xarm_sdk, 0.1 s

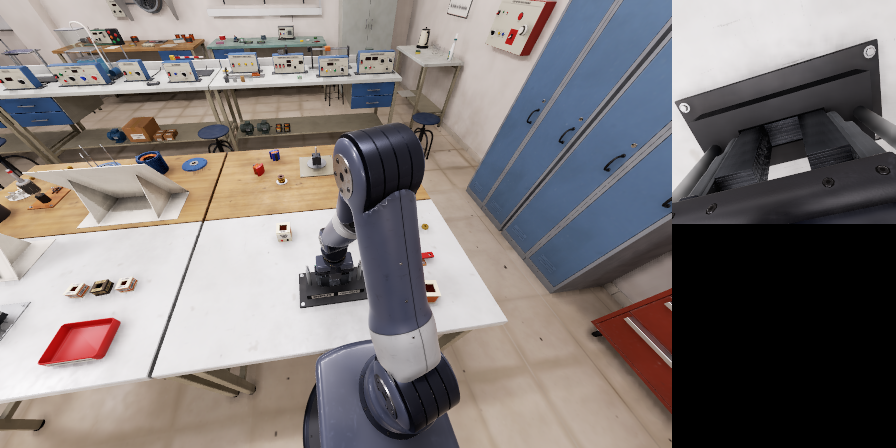R 392 96 53, 0 0 -100, 1 -100 0, 94. Base. Head -8 48. Camera 19 143 750, 66 -9 -74, -14 -99 0
arm.set_servo_cartesian([391.9, 95.7, 53.0, -180.0, 0.2, 0.3])
arm.set_gripper_position(726)
base.move(0.0, 0.0, 0.0)
head.move(-8.0, 47.9)

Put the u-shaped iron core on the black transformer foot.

arm.set_servo_cartesian([391.3, 95.5, 49.6, -179.9, 0.3, 0.3])
arm.set_gripper_position(819)
base.move(0.0, 0.1, 0.0)
